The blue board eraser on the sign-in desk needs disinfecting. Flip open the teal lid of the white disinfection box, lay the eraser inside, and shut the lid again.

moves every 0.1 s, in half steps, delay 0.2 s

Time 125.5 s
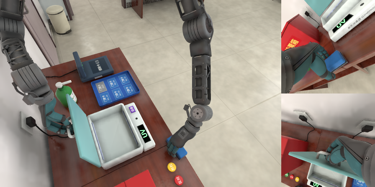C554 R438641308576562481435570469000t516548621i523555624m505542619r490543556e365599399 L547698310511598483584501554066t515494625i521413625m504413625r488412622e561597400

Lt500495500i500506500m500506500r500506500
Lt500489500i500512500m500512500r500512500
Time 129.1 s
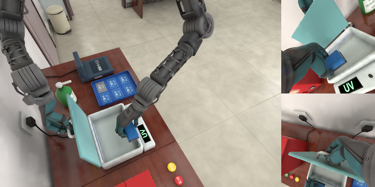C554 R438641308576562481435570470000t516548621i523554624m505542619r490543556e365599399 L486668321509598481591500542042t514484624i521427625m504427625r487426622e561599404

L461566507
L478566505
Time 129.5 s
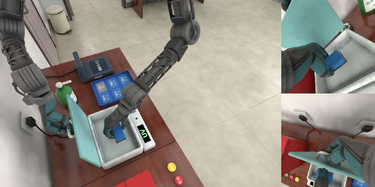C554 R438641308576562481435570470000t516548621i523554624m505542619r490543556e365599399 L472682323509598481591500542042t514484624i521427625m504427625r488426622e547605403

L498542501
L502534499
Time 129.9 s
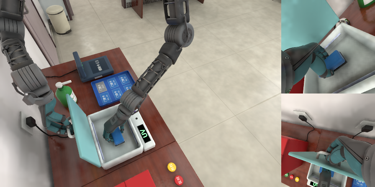C554 R438641308576562481435570470000t516548621i523554624m505542619r490543556e365599399 L471692323509598481591500542042t514484624i521427625m504427625r487426622e543606401

hold
hold
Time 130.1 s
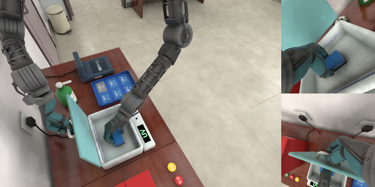C554 R438641308576562481435570470000t516548621i523554624m505542619r490543556e365599399 L471694323509598481591500542042t514484624i521427625m504427625r487426622e542606401

Rt500531481i496479489m501504506 Lt501482497i500510498m500505499r500502499
Rt498524486i496483491m501508508r500500499 Lt500501500i500501500m500501500r500501500
Rt496517491i498488494 Lt500502500i500498500m500498500r500498500
Rt496512494i498492496m501509506 Lt500503500i500496500m500496500r500495500
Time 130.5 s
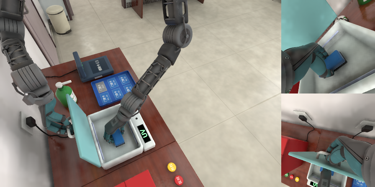C554 R438641308576562481435570470000t516548621i523554624m505542619r490543556e365599399 L471695323509598481591500542043t515484624i521427625m504426625r487426622e542606401

Rt496509496i495495497m501506503r500500501 Lt500508500i500489500m500489500r500490500
Rt498505498i498498499m500501500 Lt500509500i500488500m500489500r500489500
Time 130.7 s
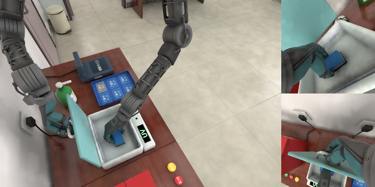C554 R438642308576563482435570470000t517548621i526554624m505543622r490544555e365599399 L471695324509598481591500542046t515487625i521426625m504426626r487426622e542606401

Rt498504499i499498500m500502501 L501500497t500505500i500493500m500493500r500493500
Rt498503499i500498500m500503501 Lt501500500
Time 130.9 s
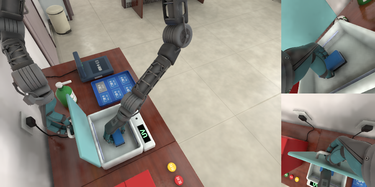C554 R438641308576562481435570470000t516547621i524555624m505544622r490544555e365599399 L471695324509598481591500542052t515489625i521422625m504422626r487421622e542606401

Rt497503499i500498500m501504502 L499488498
Rt497502499 L500466500t500498500
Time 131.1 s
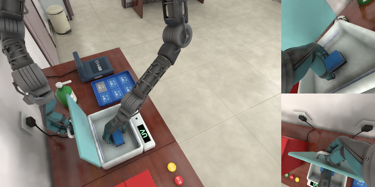C554 R438641308576562481435570470000t516547622i523556624m505543621r490544555e365599399 L471695324509598481591500542065t514494625i521414625m504415626r487415622e542606401

Ri499498499 L503442501
Rt499501500 L504426500t500499500
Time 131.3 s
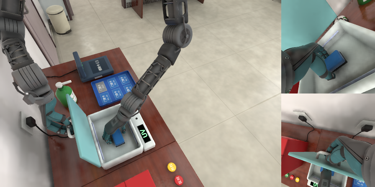C554 R438641308576562480435570470000t516547622i524556625m505543621r490544555e365599399 L471694324509598481591500542064t515493625i521415625m504415626r487414622e542606401

R511498503499500503500i499499499r500499501 L511414499
R529494512497500506500 L522408502
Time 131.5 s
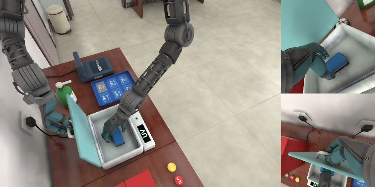C554 R438641308576562480435570470000t517547622i524556625m506543621r490544555e365599399 L471688324509598481591500542063t515492625i521415625m504415626r487414622e545606402

R553494522495500507500 L540412506
R571496530496500509500 L559424513
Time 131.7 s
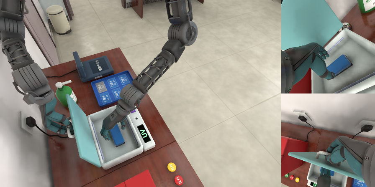C554 R438641308575563480434569470000t517547622i523557625m506544621r490544556e365599399 L472679324509598481591500542063t515492625i521415625m504415626r487414622e549605403

R583502535495502512500m500503502 L578440515
R593512541493502513500i500498500e555516493 L593456516
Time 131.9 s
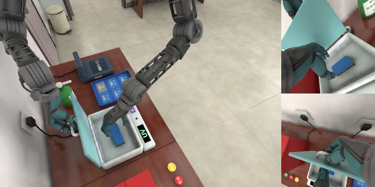C554 R444640311573565479432566468000t517546623i523557625m506544622r490543556e370601399 L477668325509598481591500542063t515492625i521415625m504415626r487414622e559601406

R596524544491500514500e562516494 L598468518
R593534541492500515500r500500501e568516495 L597478520
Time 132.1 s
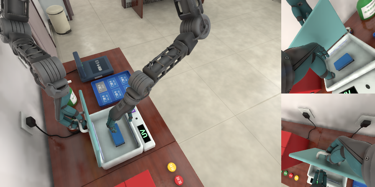C554 R452641314570568477429562467000t517545623i523557624m506546622r490543556e375603398 L486662326509598481591500542063t515492625i521415625m504415626r487414622e567597408

R589546538492500515500e572516500 L595486517
R581556536492500515500e572512502 L591492517
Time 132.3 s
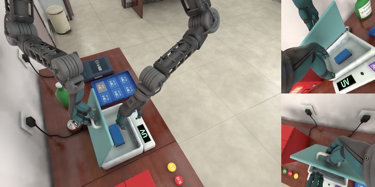C554 R459643318567570476426558466000t516542624i523556625m506548623r490543556e378604398 L494660328509598481591500542063t515492625i521415625m504415626r487414622e572594410

R570560533493500513500e565510503 L583494514
R558562528493500513500e559508504 L574496515
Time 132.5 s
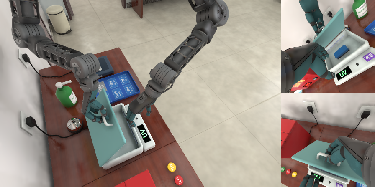C554 R470649323561574473422551464000t515540624i523555625m506550624r490543557e389606398 L506658330509598481591500542063t515492625i521415625m504415626r487414622e582586415

R544562522495500512500e553504506 L564498513
R535560518496500509500e546502505 L556498511
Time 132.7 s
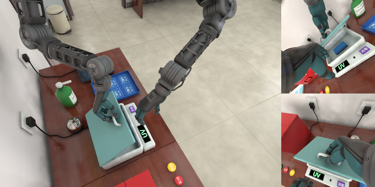C554 R476654325558576472420548463000t515541624i523555625m506549624r490543557e393606398 L513657331509598481591500542063t515492625i521415625m504415626r487414622e584583416

R527556513496500509500e540500503 L548498508
R519550510496500509500e536500503 L541500508
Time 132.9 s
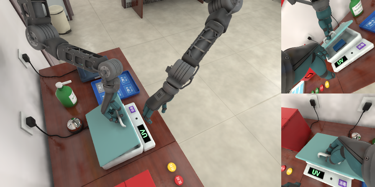C554 R481660327555578470418543462000t515541624i523556625m506549624r490543557e398607398 L520657333509598481591500542063t515492625i521415625m504415626r487414622e588579418

R513542507497500506500e529498503 L530500504
R509536504498500505500e520496496
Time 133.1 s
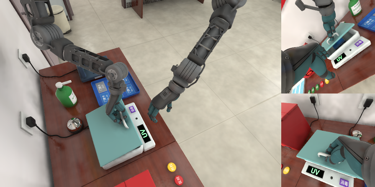C554 R484667329552580469417540462000t515541624i523556625m506549624r490543557e403607399 L525657334509598481591500542063t515492625i521415625m504415626r487414622e591575419

R506530503497500504500t500503499m500499500e514494488
R503524501t500499500m500499500e508494485
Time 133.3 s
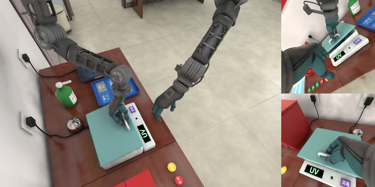C554 R485671329550581468416537461000t516542624i523556625m506549624r490543557e406607399 L529657334509598481591500542063t515492625i521415625m504415626r487414622e593573420

R500520500t500498500i500503500m500502500e504492486
R500520500501500502500t500496500i500505500m500506500e505494488 L500500500
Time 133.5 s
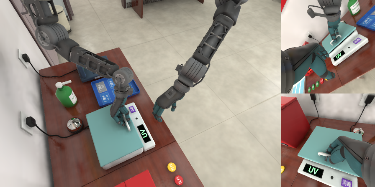C554 R486675330549581467415535461000t516542624i523556625m506549624r490543557e408606398 L529657335509598481591500542063t515492625i521415625m504415626r487414622e593573420

R501516502t499492499i500509500m500515501r500499502e507496492
Rt499493500i500505501m500519503r500499505e503498496
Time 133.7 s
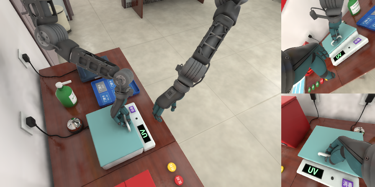C554 R486676330549581467415535461000t516539624i523556625m506547623r490543557e408605397 L529657334509598481591500542063t515492625i521415625m504415626r487414622e593573420

Rt499494500m501522505r500497505
Ri501501501m501521506r500499505
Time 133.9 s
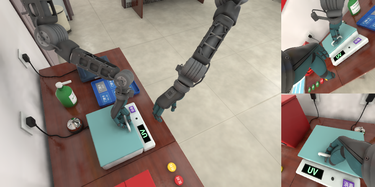C554 R486677329548581467415534460002t516537624i523560624m506548620r490543557e409605395 L529657334509598481591500542063t515492625i521415625m504415626r487414622e593573420

R496512502500502500500m501520507r500499504
Rm501520507r500499505
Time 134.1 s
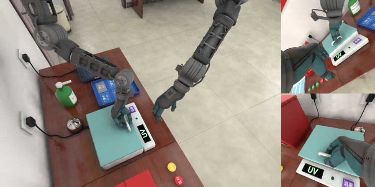C554 R487677330548581467415534460012t515532624i523563625m506555620r490541560e408604395 L529657334509598481591500542063t515492625i521415625m504415626r487414622e593573420

Rm500521508r500499506
Rm500521508r501500507
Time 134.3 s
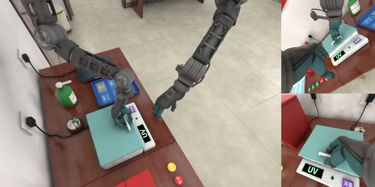C554 R487677330548581467415534460014t515531624i524563626m506557620r490541561e408604395 L529657334509598481591500542063t515492625i521415625m504415626r487414622e593573420

Rm500522508r501500508
Rm501522508r500500508
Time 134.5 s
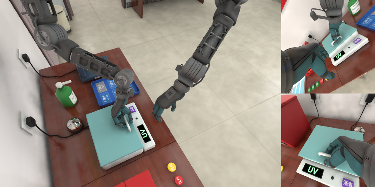C554 R487676330548581467415534461015t515531624i524563626m506559622r490540563e408604395 L529657334509598481591500542063t515492625i521415625m504415626r487414622e593573420

Rm501522508r500500508 L499500503
Rm501523507r499501507
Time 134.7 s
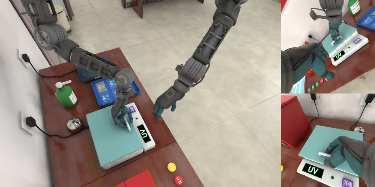C554 R487676330548581467415534461015t515531624i524563626m506560622r491540564e408604395 L529657334509598481591500542063t515492625i521415625m504415626r487414622e593573420

hold
Rm501522507
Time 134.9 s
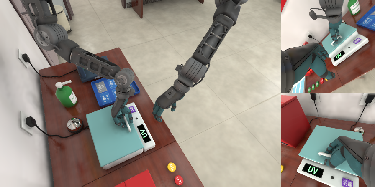C554 R487676330548582467415534461016t515531624i524563626m506561624r491539566e408604395 L529657335509598481591500542063t515492625i521415625m504415626r487414622e593573420

Rt500494500i500506500m500529505
R495516498t500482500i500518500m500544501
R495512498t500479500i500520500m499550499e493498492
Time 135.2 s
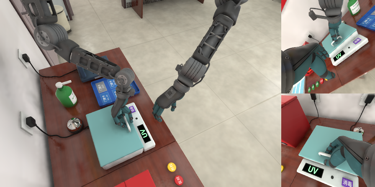C554 R487676330548582467415534461016t515531624i524563626m506562624r490539567e409604395 L529657335509598481591500542063t515492625i521415625m504415626r487414622e593573420

R492510498m499548497r500501503e493496490
R487508500m498540498r500500501
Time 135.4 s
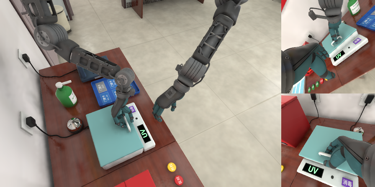C554 R487675330548582467415534461028t515525624i524570626m507567625r490540569e408604395 L529657335509598481591500542063t515492625i521415625m504415626r487414622e593573420

R480500506m497534498r500500496
R474490512r500500495
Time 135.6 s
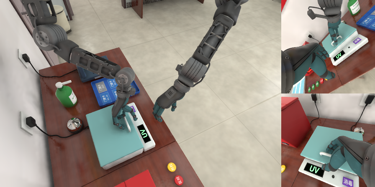C554 R488674330548581467415534460055t515512624i524583626m507581624r490540572e408604393 L529657335509598481591500542063t515492625i521415625m504415626r487414622e593573420

R472474515m496518499r500500495
R476456515m496505501
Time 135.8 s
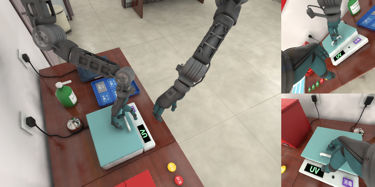C554 R487673330548581466415534461065t515509624i524584626m508596624r490540571e407604393 L529657335509598481591500542063t515492625i521415625m504415626r487414622e593573420

R485438510m500483503e464498497
R489432508m502474503e470494491
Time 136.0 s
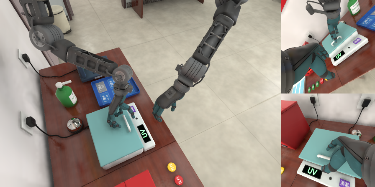C554 R484671331547582467414534461074t515509624i524584626m505613623r490540567e403605394 L529657335509598481591500542063t515492625i521415625m504415626r487414622e593573420

R490434507m502477501e477494492
R492442507m501487500e483496493
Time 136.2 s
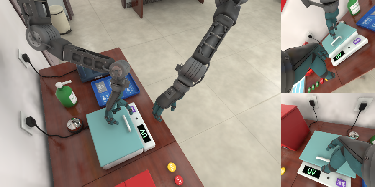C554 R482664333548581467414534461072t515509624i524584626m504608624r490540566e399605394 L529657335509598481591500542063t515492625i521415625m504415626r487414622e593573420

R495452503
R496460502
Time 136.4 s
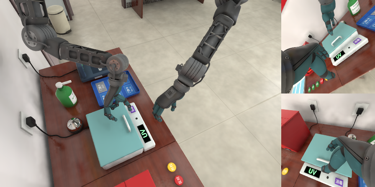C554 R481655334548581467415534461062t515509624i524584626m506588626r490540566e396604393 L529657335509598481591500542063t515492625i521415625m504415626r487414622e593573420

R498476501
R500492500
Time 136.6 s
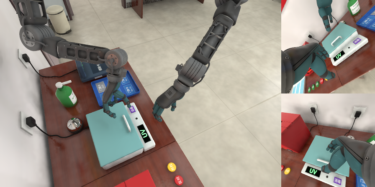C554 R480652334548581467415534461060t515509624i524584626m506585626r490540566e395604392 L529657335509598481591500542063t515492625i521415625m504415626r487414622e593573420

L500500500
hold
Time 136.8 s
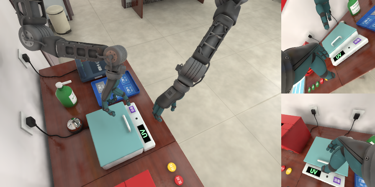C554 R480649334548581467415534461060t515509624i524584626m506585626r490540566e395604392 L529657335509598481591500542063t515492625i521415625m504415626r487414622e593573420

hold
hold
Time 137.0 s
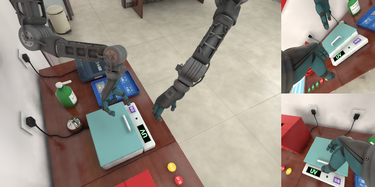C554 R480649334548581467415534461060t515509624i524584626m506585626r490540566e395604392 L529657335509598481591500542063t515492625i521415625m504415626r487414622e593573420

hold
hold
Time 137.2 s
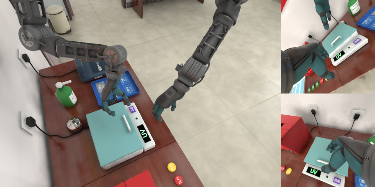C554 R480649334548581467415534461060t515509624i524584626m506585626r490540566e395604392 L529657335509598481591500542063t515492625i521415625m504415626r487414622e593573420

hold
hold
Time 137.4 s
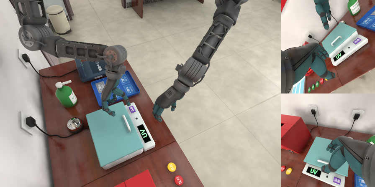C554 R480649334548581467415534461060t515509624i524584626m506585626r490540566e395604392 L529657335509598481591500542063t515492625i521415625m504415626r487414622e593573420

hold
hold
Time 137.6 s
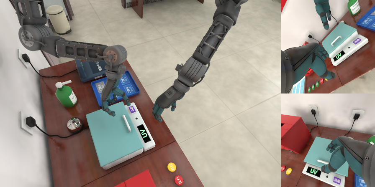C554 R480649334548581467415534461060t515509624i524584626m506585626r490540566e395604392 L529657335509598481591500542063t515492625i521415625m504415626r487414622e593573420

done
